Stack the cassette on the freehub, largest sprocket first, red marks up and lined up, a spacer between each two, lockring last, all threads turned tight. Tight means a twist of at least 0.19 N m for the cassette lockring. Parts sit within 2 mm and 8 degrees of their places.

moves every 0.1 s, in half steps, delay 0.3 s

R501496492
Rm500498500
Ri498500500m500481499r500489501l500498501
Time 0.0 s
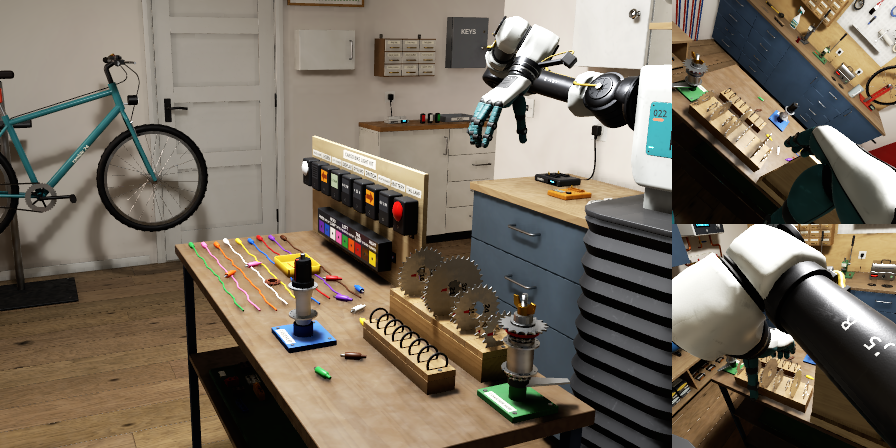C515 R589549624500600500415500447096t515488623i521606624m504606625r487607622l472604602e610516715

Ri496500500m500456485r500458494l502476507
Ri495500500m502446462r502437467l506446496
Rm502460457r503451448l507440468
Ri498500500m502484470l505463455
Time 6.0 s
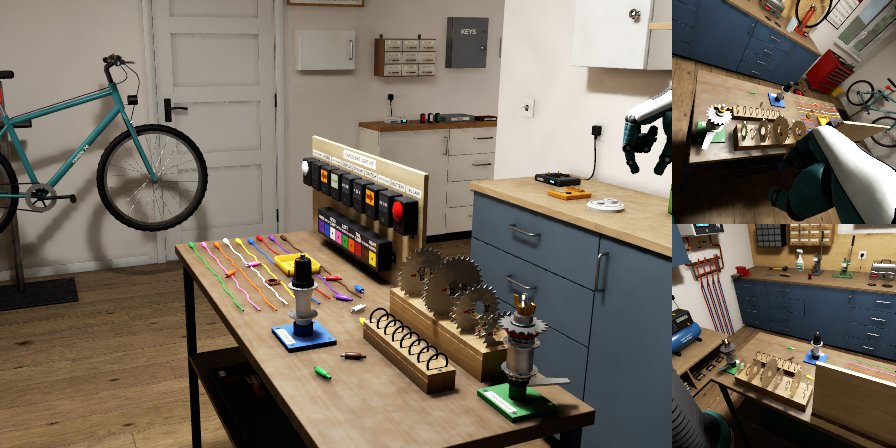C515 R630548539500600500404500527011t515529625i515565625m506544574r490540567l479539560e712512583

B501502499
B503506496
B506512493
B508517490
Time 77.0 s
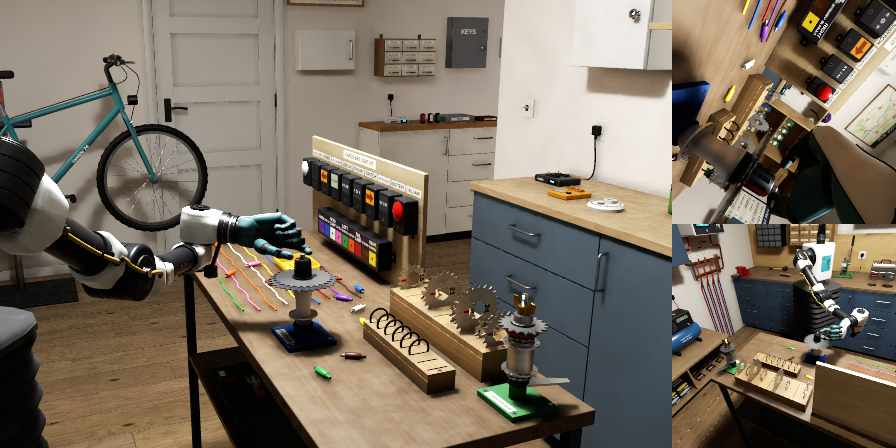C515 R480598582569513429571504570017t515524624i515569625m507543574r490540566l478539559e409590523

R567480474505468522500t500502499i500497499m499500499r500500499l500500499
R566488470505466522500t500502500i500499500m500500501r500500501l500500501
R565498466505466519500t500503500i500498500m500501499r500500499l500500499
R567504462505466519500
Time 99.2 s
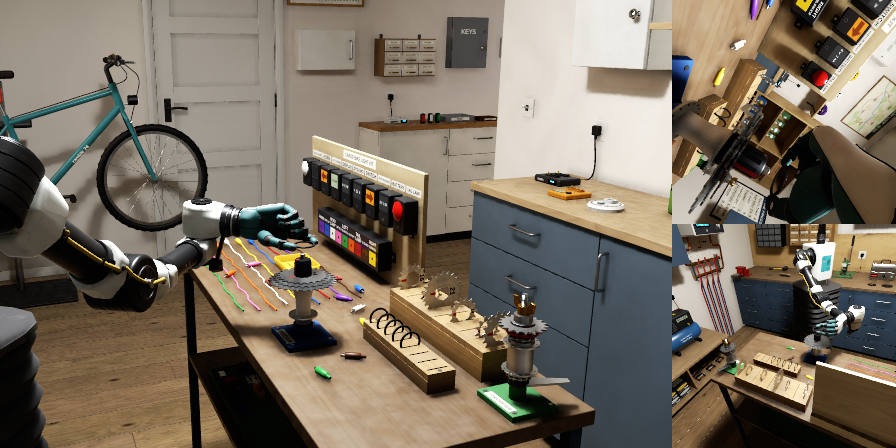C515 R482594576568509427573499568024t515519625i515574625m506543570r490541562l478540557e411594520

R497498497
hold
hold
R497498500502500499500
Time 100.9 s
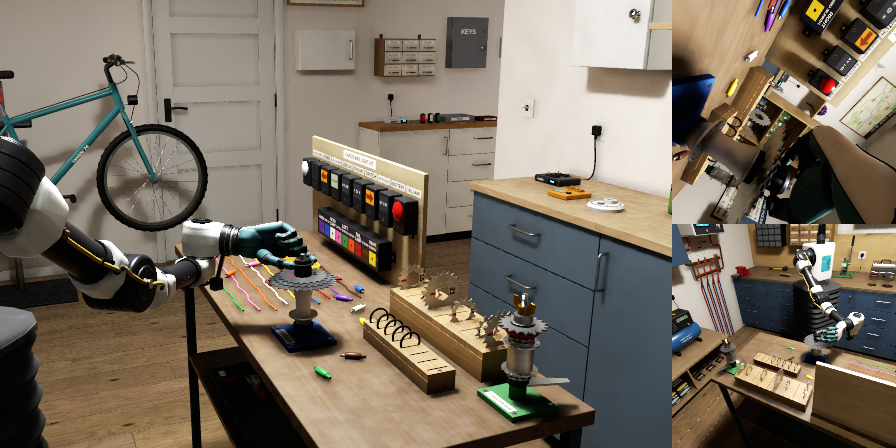C515 R482603576568509427573497568024t515519624i516574626m506543570r490541562l478540557e410594520

R499518498
R499516498
hold
hold
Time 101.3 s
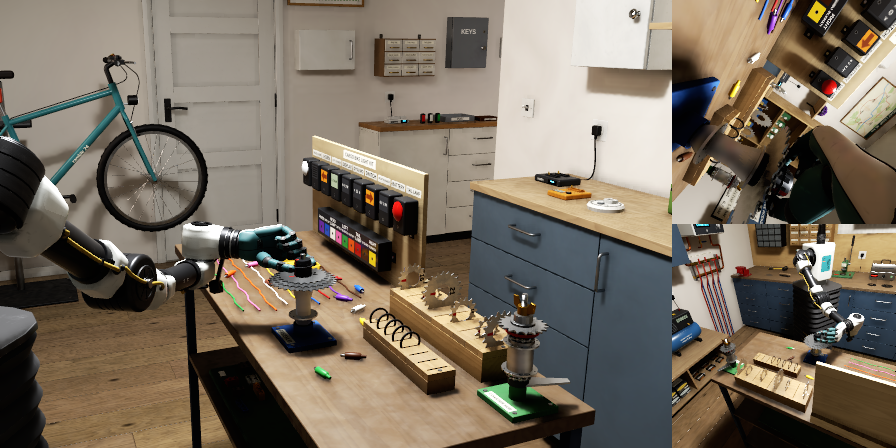C515 R482605576568509427573497568024t515519624i516574626m506543570r490541562l478540557e410594520

hold
hold
Rt501502500i500499500
Rt500499500i500499500
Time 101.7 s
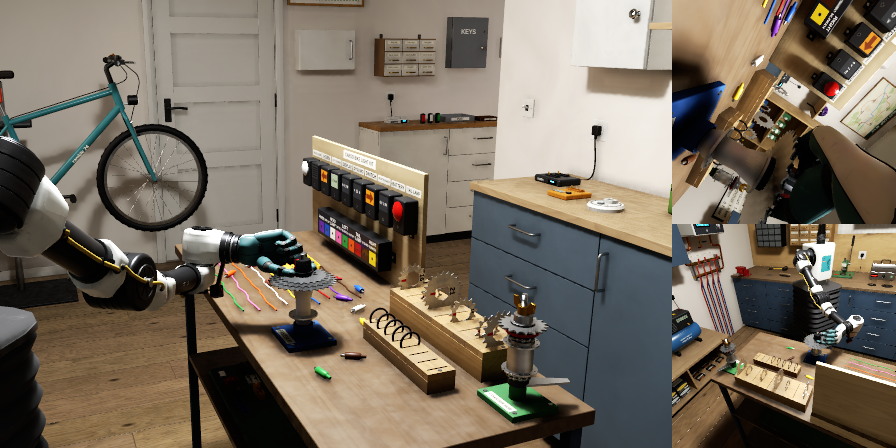C515 R482607576568509427573497568024t515519624i516574626m506543570r490541562l478540557e410593520

Rt500498500i500502500
Rt500496500i500504500
Rt500496500i500505500
hold
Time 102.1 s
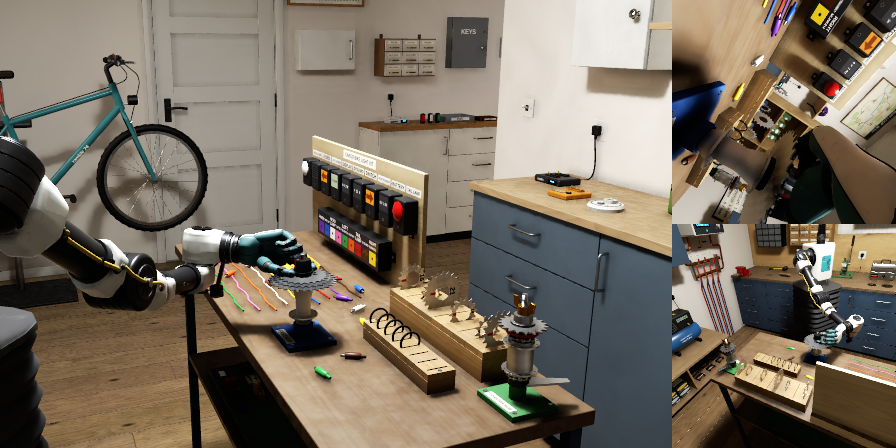C515 R482607576568509427573497568025t515518624i515574626m506543570r490541562l478540557e410593520

hold
hold
R494488502t500499500i500501500m500500502r500500502l500500501
R485472510m500500503l500500502
R479452525500496500500t500513500i499488500m500500504r500499503l501499503
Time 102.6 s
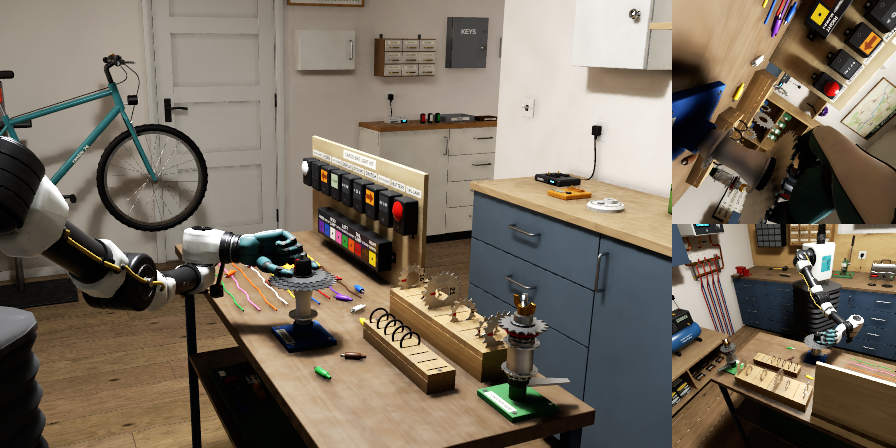C515 R482607576568509427573497568032t515514624i515579626m506543570r490541562l478540557e410593520

R475438543501490504500t500513500
R488438548502482512500t500512500i500491500
R511450542503474516500t500504500i500495500r500500501
R536468525504468520500t500499499i500496499
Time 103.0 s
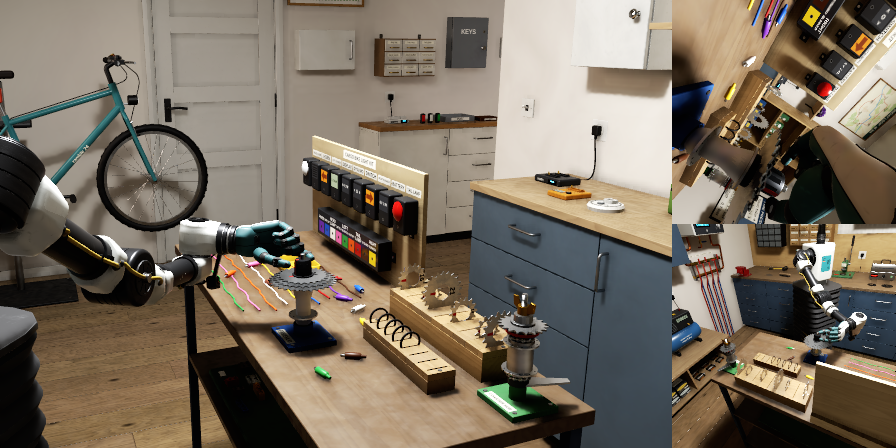C515 R480603579568509428573497568028t515517625i515577626m506543573r490540564l478539559e409592521

R550480511502466522500t501501499i501495499m500500498r500501499l500500499
R556488499502464522500t500501500i500499500m499500500r500501500l500501500
R558494492504464520500m500500501l500501500
R563500485505464519500m500500501r500500501l500500501
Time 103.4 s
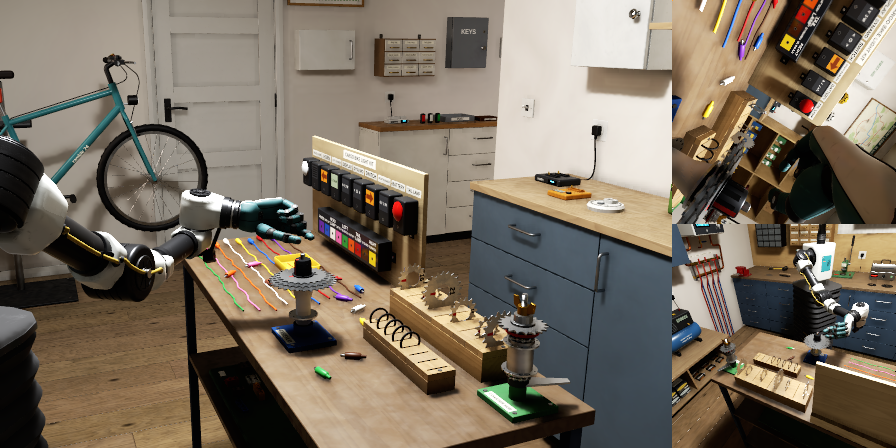C515 R484594588579519442559504581013t515526624i515565625m507543574r490540566l479539560e409590523

R565504481504464517500
R568508476504462517500
R568512476505462516500
R571514476505462516500
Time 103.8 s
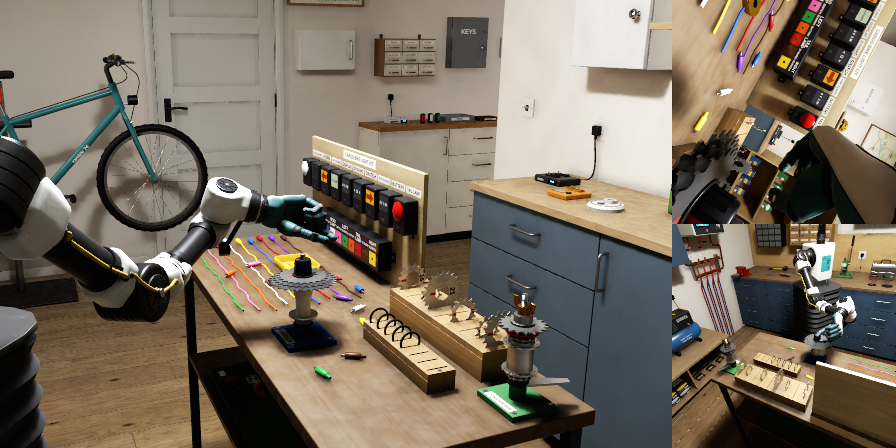C515 R497594588587532463536509593011t515528624i515565626m506543574r490541566l479539560e416596515

R574516477505462516500
R572516475505462516500
R570518475507462515500
R564518471507460515500
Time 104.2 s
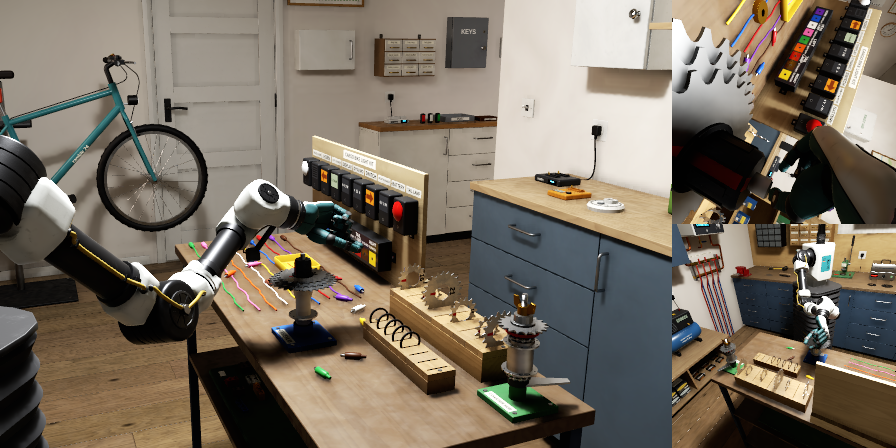C515 R511597584590542487510509599011t515528624i515565626m506543574r490540566l479539560e430600503

R559518468507462515500
R555518466507462515500
R556522465507464515500
R554522472506472513500
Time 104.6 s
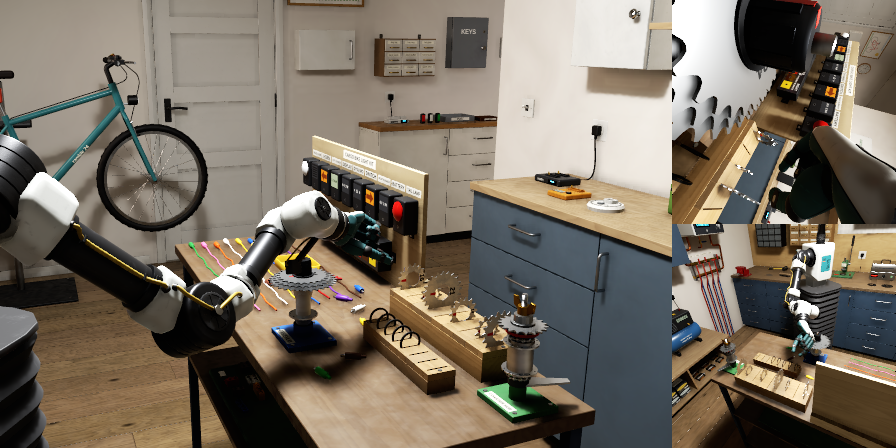C515 R524601581586550509486506599011t515528624i515565626m506543574r490540566l479539560e446597489

R547524491505484509500
R533522506
hold
hold
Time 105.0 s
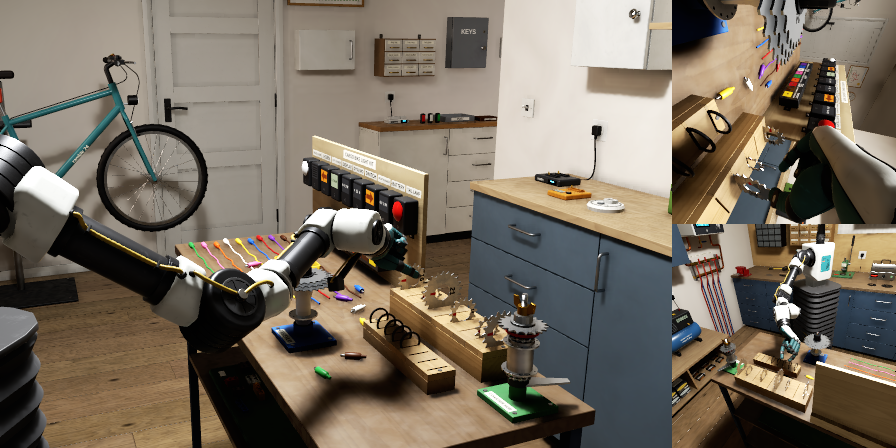C515 R536607575576557532462499593011t515528624i515565626m506543574r490540566l479539560e459589477

hold
hold
R497496497
hold
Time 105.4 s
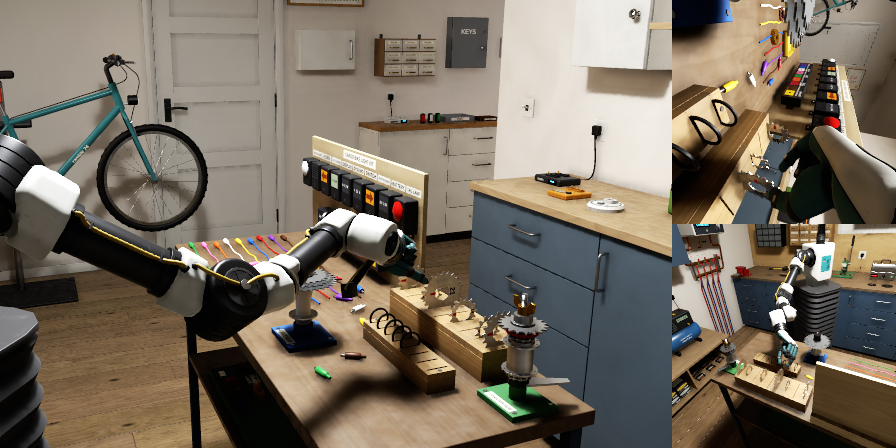C515 R540610577575557533461498592011t515528624i515565626m506543574r490540566l479539560e459586481

R501500502
R513508507
R524516511
R527520514
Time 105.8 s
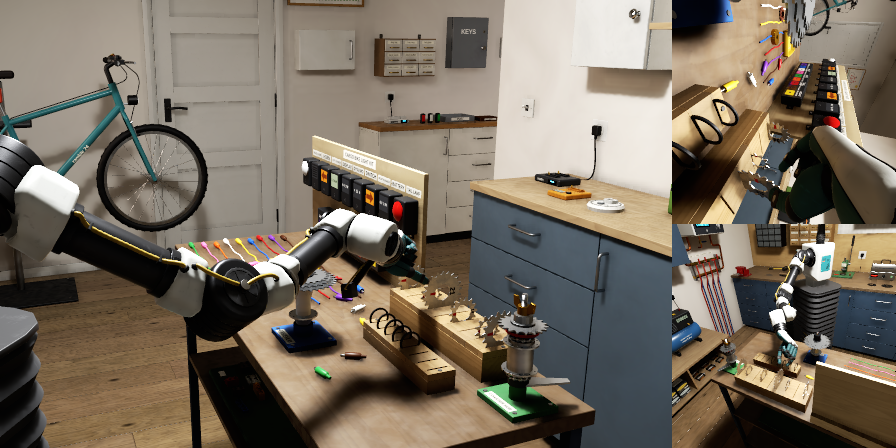C515 R540610576575557533461498592011t515528624i515565626m506543574r490540566l479539560e459586481

R522516511
hold
R499498498
hold
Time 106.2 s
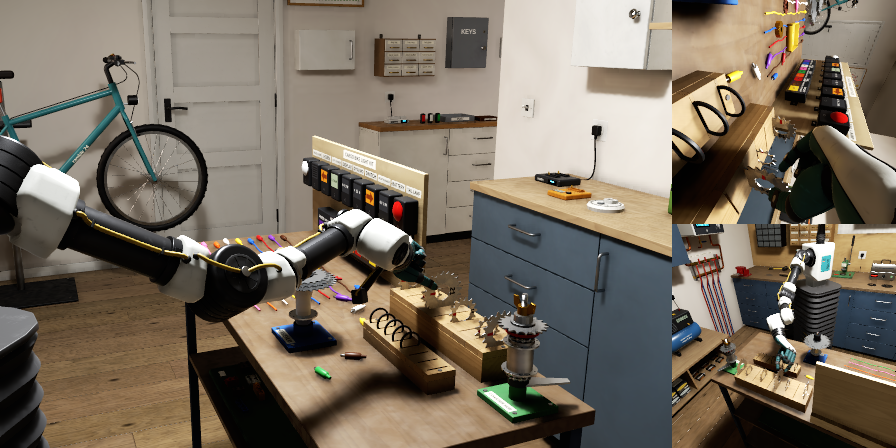C515 R545614579575557533461498592011t515528624i515565626m506543574r490540566l479539560e458583489

hold
Rt500505500i501494500
hold
Rt500505500i501493500
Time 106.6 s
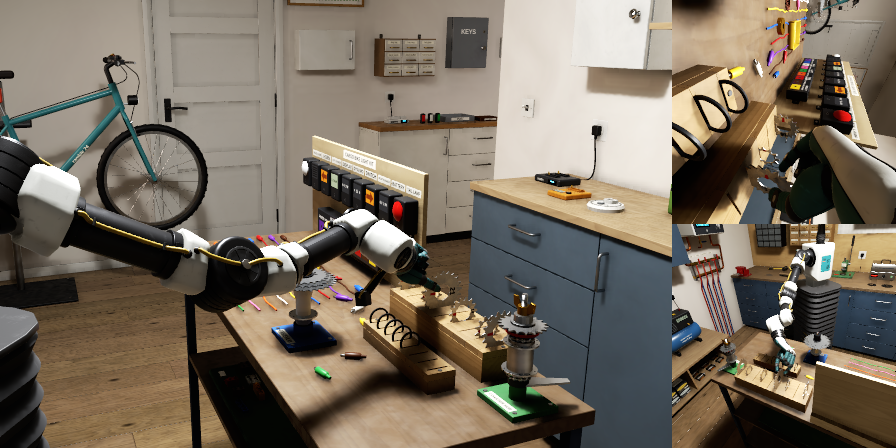C515 R546615579575557533461498592011t515528624i515565626m506543574r490540566l479539560e458581492

Rt500504500i500494500
Rt500504500i500494500
Rt500504500i501493499
Rt500504500
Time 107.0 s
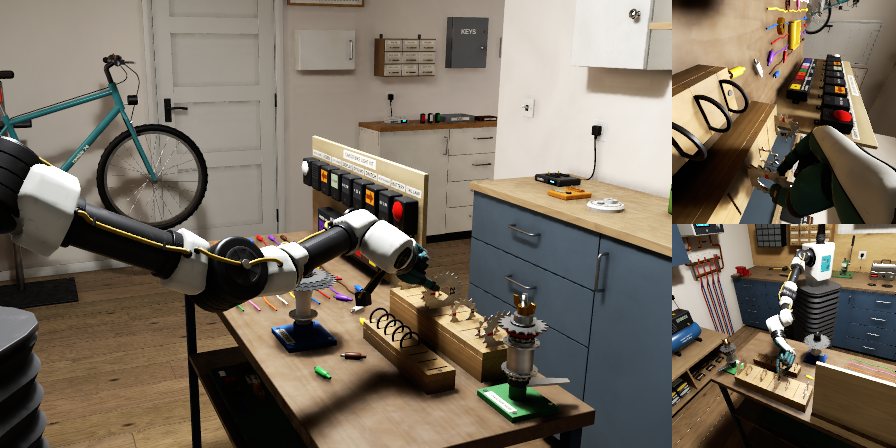C515 R546615579575557533461498592004t515533624i516559626m506543574r490540566l479539560e458581492

Rt500505500i500497500
Rt500505500i500499500
Rt500503499i500496499l500500499
Rt501510496i502487495m500500498r500500498l500500498
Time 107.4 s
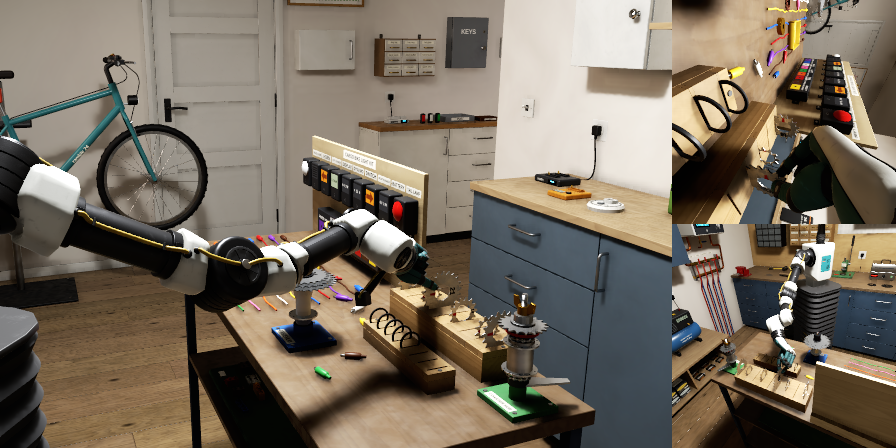C515 R546615580575557533461498592000t515538624i517553626m506543574r490540566l479539560e458581492

Rt502518492i504479491m500500497r500500497l501500497
Rt503521491i505477489m500500497
Rt502522491i504477489m500500497r500500497l501501497
Rm500500497r500500497
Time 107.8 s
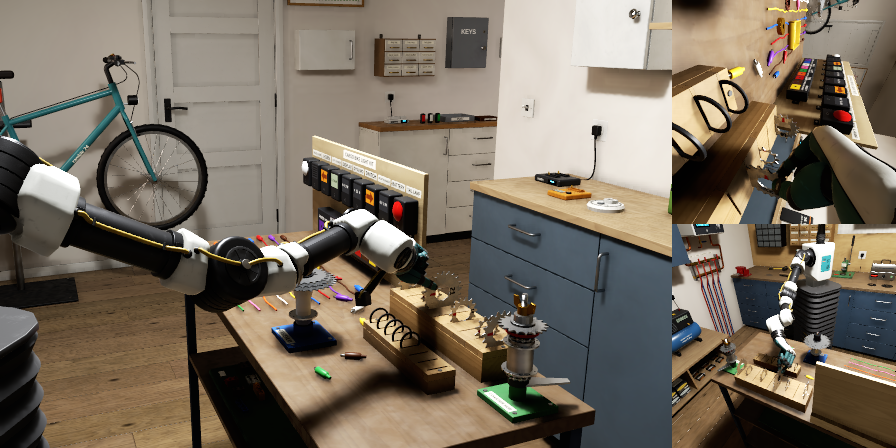C515 R546615579575557533461498592000t515539624i516552626m506543574r490540566l479539559e458581492

Rm500500497l500500498
R493494495i504477489m500500497r500500497l500500498
hold
Rm500500497r499500497l500501498
hold
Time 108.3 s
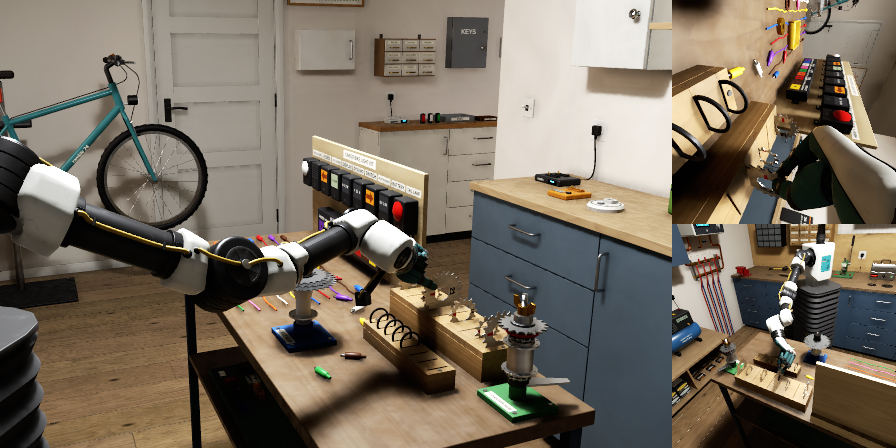C515 R546615580575557533461498592000t515540624i517551626m506543569r491540561l479540555e458581492

hold
R496482495m500501498r500501498l500501498
R496468495
R496450495
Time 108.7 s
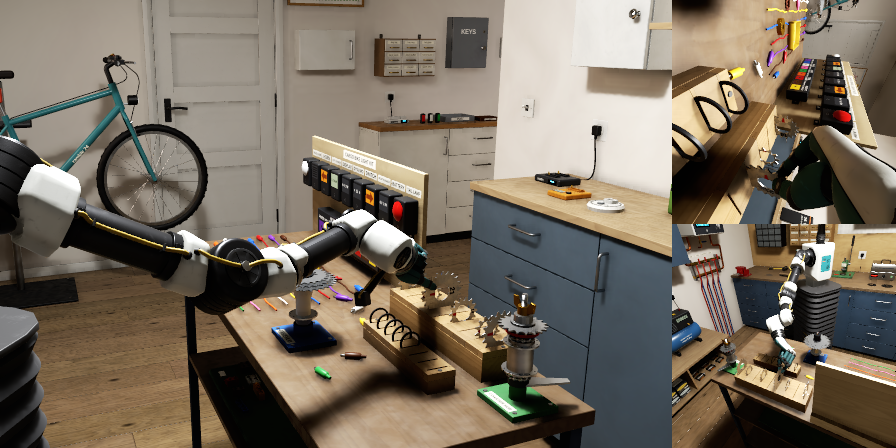C515 R546615579575557533461498592000t515540624i517551626m506543565r490540558l479541553e458581491

R492444499499498498500m500501499r500502499
R478440505488498494500
R463446512476498489500
R447458514469498484500
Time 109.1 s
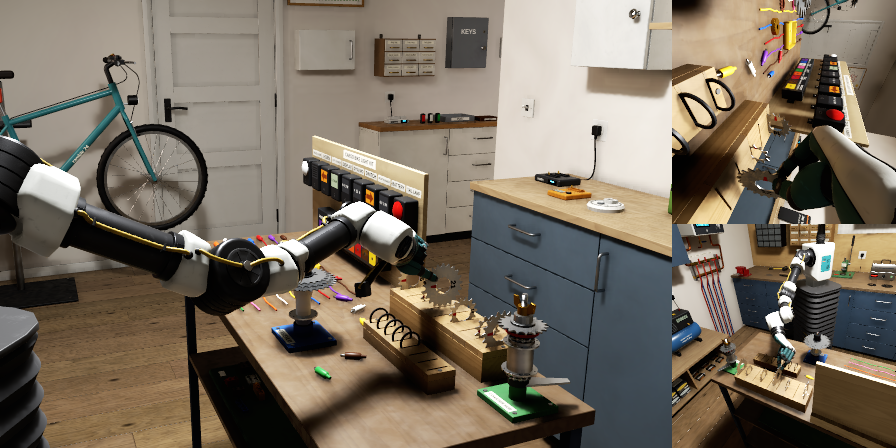C515 R546609579575557533461498592000t514540624i517551625m506544563r490541556l478542551e459581490

R440472512465500482500
R438480506464502480500
R434480504462504479500
R430480502462504479500
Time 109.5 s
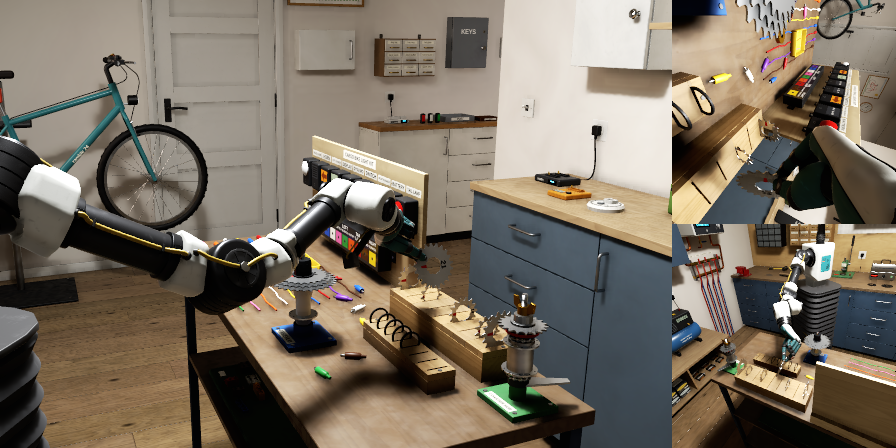C515 R539600581579556525460516590000t514540624i517551625m506545563r490543556l478542551e457581492

R424480502462504482500
R417480503462504482500
R410480503461504480500t504521491
R406480504462502479500
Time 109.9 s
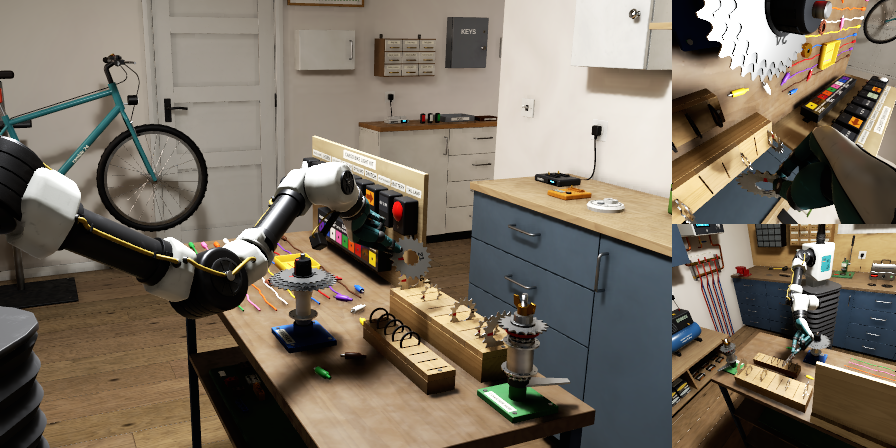C515 R527597582587549510466543583000t514540624i517551625m506545563r490543556l478542551e450586499

R404478503462502479500
R405478500462502479500
R408478497462504479500
R411482495462504479500
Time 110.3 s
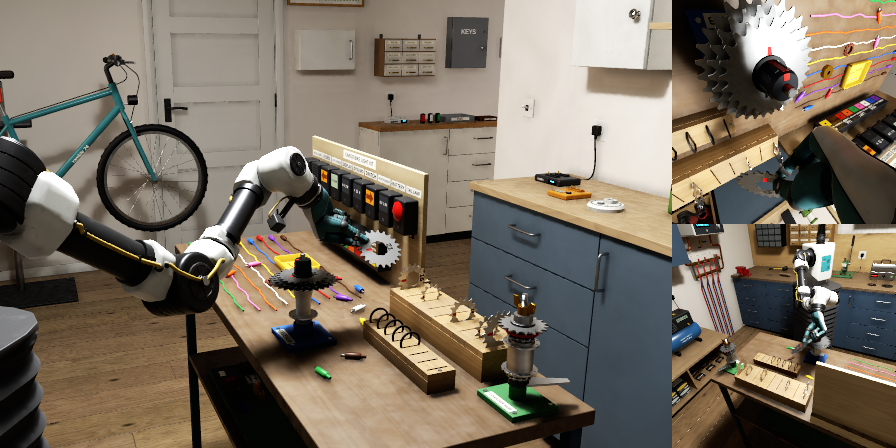C515 R512594582592540498474564572000t514540624i517551625m506545563r490543556l478542551e437590508

R413484491462504479500
R415488487461504480500
R415496484462504482500
R422512483462504485500
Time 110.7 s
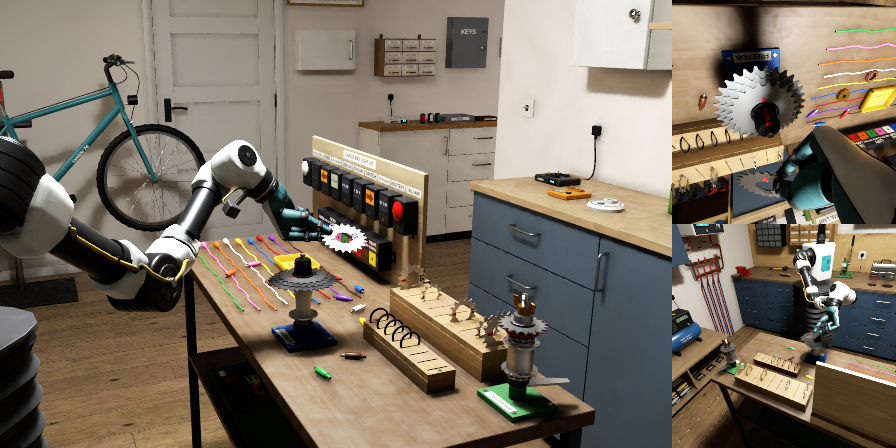C515 R492589581597522487487585551000t514540624i517551625m506545563r490543556l478542551e421593517

R435528483467502488500
R462540487479502494500
R484542493
R496528498
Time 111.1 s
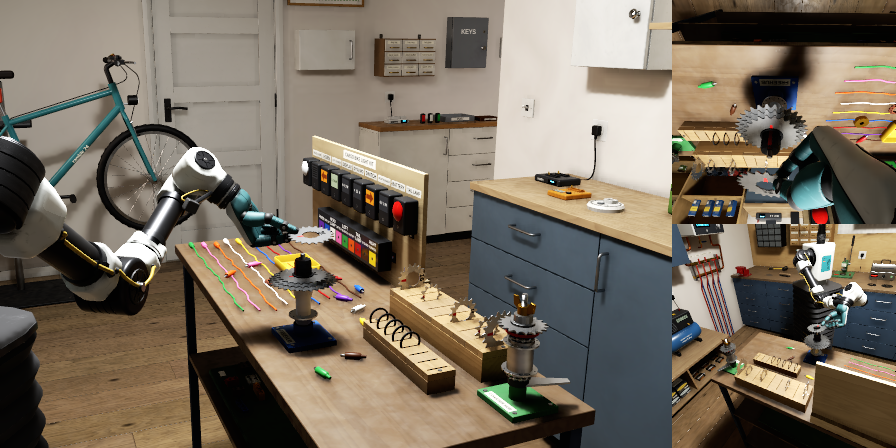C515 R478589578598509482497595530000t514540624i517551625m506545563r490543556l478542551e407595519

R499510498
hold
hold
hold
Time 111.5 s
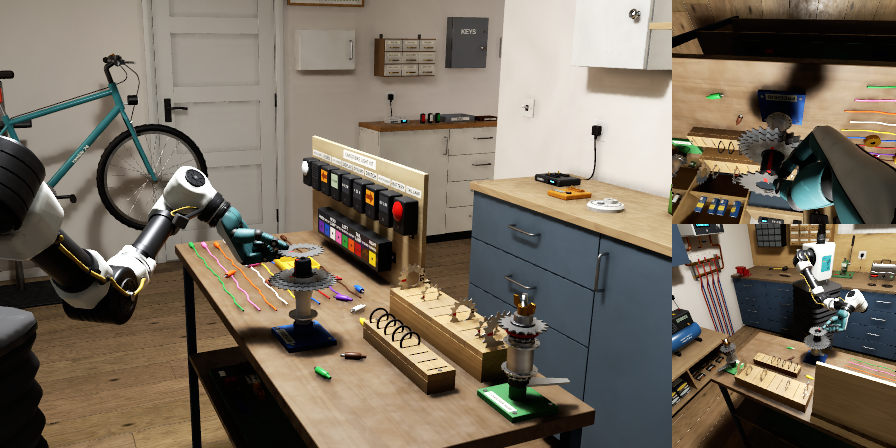C515 R473597577598504480500598521000t514540624i517551625m506545563r490543556l478542551e403598517

hold
Rt505521491
R498496501
hold
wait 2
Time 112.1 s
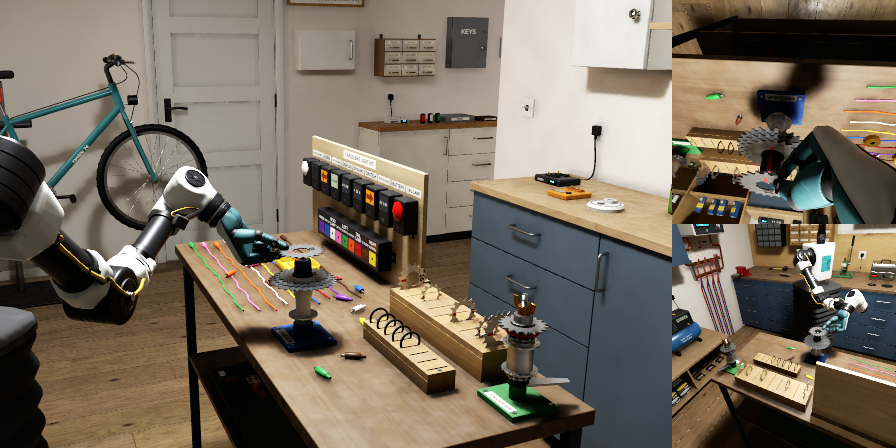C515 R473597577598504480500598521000t515540624i517551625m506545563r490543556l478542551e403598517

R500502497496502501500
R502508499495502504500
R502512499495502504500
R499514498
